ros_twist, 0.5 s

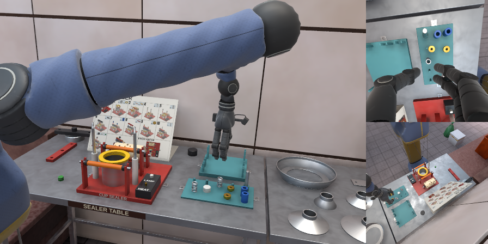R 696 -617 154, 0 0 -100, -98 18 0, 30, tips 0 -27 176, 15 26 178, -15 26 178. Base. Camera -452 -700 659, 93 20 -32, 22 -97 4

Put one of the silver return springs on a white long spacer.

twist: {linear: {x: 0.002, y: -0.001, z: -0.128}, angular: {x: 0.00, y: 0.00, z: 0.00}}
gripper: {position: 0.030}
thumb: {thumb_x: 0.000, thumb_y: 0.000, thumb_z: 0.000}
index: {index_x: 0.000, index_y: 0.000, index_z: 0.000}
middle: {middle_x: 0.000, middle_y: 0.000, middle_z: 0.000}
cmd_vel: {linear: {x: 0.000, y: 0.000}, angular: {z: 0.000}}
